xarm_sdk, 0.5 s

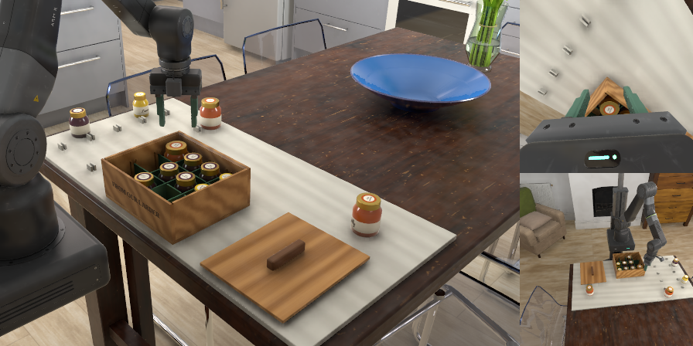R 507 137 130, -1 0 -100, 73 -69 0, 63. Base. Camera -188 -888 697, 59 63 -50, 74 -67 2
arm.set_servo_cartesian([506.8, 137.0, 129.5, -180.0, 0.4, 46.7])
arm.set_gripper_position(486)
base.move(0.0, 0.0, 0.0)

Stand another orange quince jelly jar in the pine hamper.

arm.set_servo_cartesian([614.6, 207.5, 129.4, -179.7, 0.0, 50.3])
base.move(0.2, 0.2, 0.0)
